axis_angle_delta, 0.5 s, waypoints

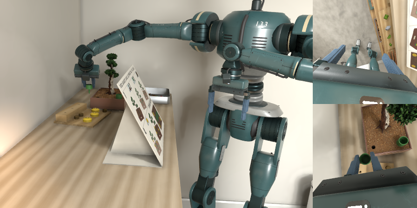R 317 -675 991, -48 -38 -79, -61 79 0, 32. L 360 59 1019, 0 0 -100, 0 -100 0, 110. Base. Camera 1340 447 1317, -79 -55 -26, -58 81 5

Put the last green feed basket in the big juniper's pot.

right position: -4.7 -0.2 -1.1; rotation: 0.00 0.01 -1.00 20.9; gripper: 2.9
left position: 0.0 0.0 0.0
base: 0.0 0.0 0.0
